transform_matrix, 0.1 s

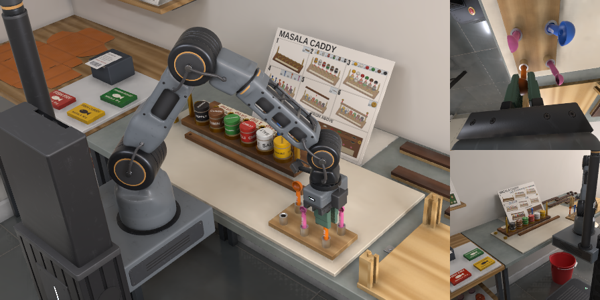R 291 -367 107, 1 -1 -100, 100 -1 1, 13. Base. Camera -656 -1101 1096, 56 62 -55, 70 -71 -9
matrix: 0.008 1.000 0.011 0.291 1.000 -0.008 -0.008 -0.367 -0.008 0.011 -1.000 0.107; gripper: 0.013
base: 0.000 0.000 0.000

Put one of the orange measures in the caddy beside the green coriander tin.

matrix: 0.008 1.000 0.011 0.291 1.000 -0.008 -0.008 -0.367 -0.008 0.011 -1.000 0.118; gripper: 0.000
